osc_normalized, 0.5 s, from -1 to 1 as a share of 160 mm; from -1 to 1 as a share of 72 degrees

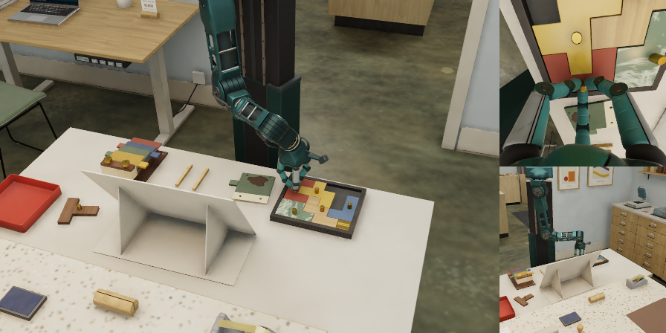R 115 314 879, 2 2 -100, 97 -25 1, 6, tips 0 -11 151, 10 6 152, -9 5 152. Base. Camera 1158 1113 1995, -57 -54 -62, -66 75 -4

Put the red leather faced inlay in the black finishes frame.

[0.000, 0.000, -0.007, 0.000, 0.000, 0.000, 0.89, 0.000, -0.153, 0.093, 0.195, 0.110, 0.156, -0.195, 0.110, 0.156, 0.000, 0.000, 0.000]
